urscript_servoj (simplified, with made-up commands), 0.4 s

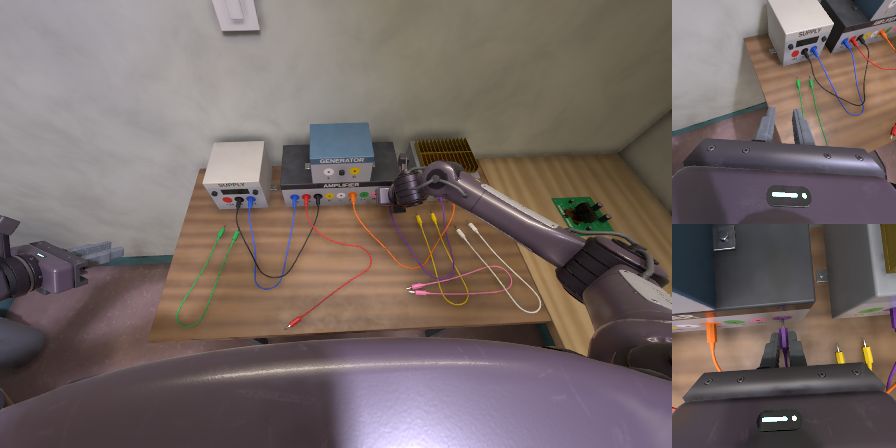R joints 42 41 -59 88 -47 -47 102, 589 -191 841, 50 -1 -87, -1 -100 0, 12. L joints 55 119 -91 119 -12 18 72, 388 453 986, 65 -31 -70, -42 -91 1, 24. Torso joints 781. Base. Camera 123 -2 1477, 53 -3 -85, -6 -100 0
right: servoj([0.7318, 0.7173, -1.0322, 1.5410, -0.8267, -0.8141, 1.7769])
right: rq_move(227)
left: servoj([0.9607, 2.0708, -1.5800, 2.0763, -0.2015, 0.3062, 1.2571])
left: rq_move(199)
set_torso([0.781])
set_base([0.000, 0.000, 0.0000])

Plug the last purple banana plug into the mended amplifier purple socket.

right: servoj([0.7446, 0.6988, -1.0306, 1.5065, -0.8242, -0.8056, 1.7606])
right: rq_move(254)
left: servoj([0.9607, 2.0694, -1.5794, 2.0752, -0.2022, 0.3061, 1.2575])
